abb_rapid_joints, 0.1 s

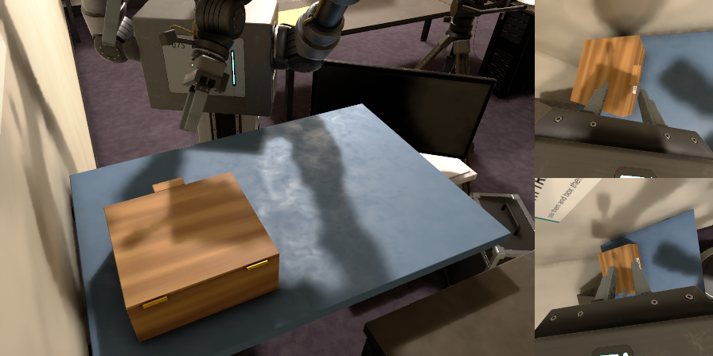R joints 166 0 -117 89 -72 40 57, 480 -62 362, 58 -11 -81, -76 -45 -48, 26. L joints 143 19 -102 122 -65 2 -49, 504 62 209, 64 -22 -73, -73 -45 -51, 52. Torso joints 542. Base. Camera 1139 285 652, -75 -9 -66, -12 99 0
T_ROB_R: MoveAbsJ [166.1,0.0,-117.0,89.4,-72.1,40.2,56.9], vmax, fine, tool0;
T_ROB_R: g_MoveTo 26.4;
T_ROB_L: MoveAbsJ [142.7,18.7,-102.3,122.4,-64.8,1.7,-48.8], vmax, fine, tool0;
T_ROB_L: g_MoveTo 51.9;
Set_torso [541.9];
Set_base [0.0,0.0,0.0];

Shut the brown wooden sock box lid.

Stop;
